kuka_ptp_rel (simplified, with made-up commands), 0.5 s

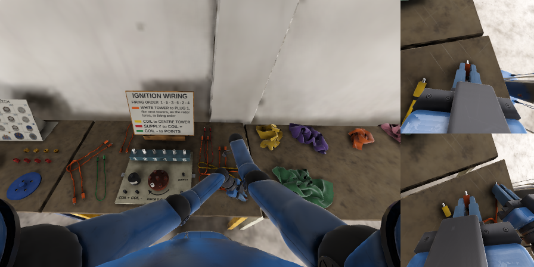R joints -3 32 40 -17 -102 104, 484 -261 50, -48 -31 -82, -87 25 42, 13. L joints -44 26 38 49 -58 -95, 351 -243 12, -28 -62 -73, -91 41 0, 13. Torso joints 819. Base. Head 0 52. Camera 104 1 912, 62 0 -79, 0 -100 0

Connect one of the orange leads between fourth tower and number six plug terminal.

R: PTP_REL {A1 -0.34, A2 -11.14, A3 33.07, A4 0.56, A5 -9.08, A6 -5.94}
R: GRIP(0.0)
L: PTP_REL {A1 -0.03, A2 -0.16, A3 0.48, A4 -0.15, A5 -0.19, A6 0.30}
L: GRIP(0.4)
